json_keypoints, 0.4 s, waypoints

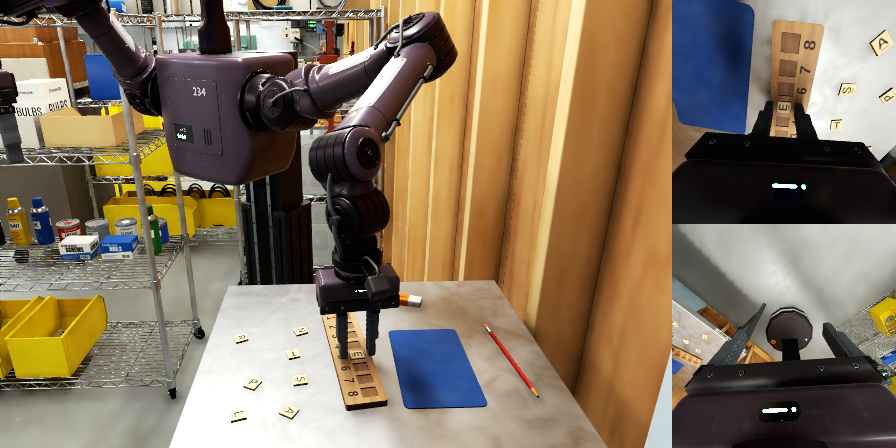R 531 15 1190, 0 0 -100, 0 -100 0, 110. L 332 554 925, 0 0 -100, 70 -71 0, 30. Camera 853 889 1361, -76 -54 -36, -58 82 -1
{"right": {"points": [531.5, 15.9, 1310.1, 531.3, 80.5, 1189.9, 531.3, -49.5, 1190.3]}, "left": {"points": [331.5, 553.6, 1044.9, 349.1, 536.2, 924.9, 314.1, 571.6, 924.9]}}

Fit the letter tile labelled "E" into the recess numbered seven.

{"right": {"points": [530.9, 15.2, 1310.0, 530.8, 80.0, 1189.9, 530.8, -50.0, 1190.2]}, "left": {"points": [331.4, 553.0, 1040.9, 344.6, 540.3, 920.9, 318.8, 566.5, 920.9]}}
